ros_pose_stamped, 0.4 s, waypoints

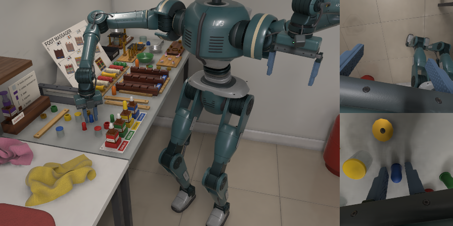R 456 -350 15, 0 0 -100, -87 49 0, 30. L 305 396 373, 0 0 -100, 0 -100 0, 110. Base. Camera 1174 567 753, -70 -48 -53, -57 82 1
right_pose: {position: {x: 0.4562, y: -0.3504, z: 0.0155}, orientation: {x: -0.507, y: 0.862, z: 0.000, w: 0.000}}
right_gripper: {position: 0.0304}
left_pose: {position: {x: 0.3047, y: 0.3963, z: 0.3728}, orientation: {x: -1.000, y: 0.000, z: 0.000, w: 0.000}}
left_gripper: {position: 0.1100}
base: {forward: 0.0000, left: 0.0000, turn_left: 0.000}

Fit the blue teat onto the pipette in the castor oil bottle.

right_pose: {position: {x: 0.4561, y: -0.3500, z: 0.0150}, orientation: {x: -0.507, y: 0.862, z: 0.000, w: 0.000}}
right_gripper: {position: 0.0134}
left_pose: {position: {x: 0.3047, y: 0.3963, z: 0.3727}, orientation: {x: -1.000, y: 0.000, z: 0.000, w: 0.000}}
base: {forward: -0.0001, left: 0.0000, turn_left: 0.000}
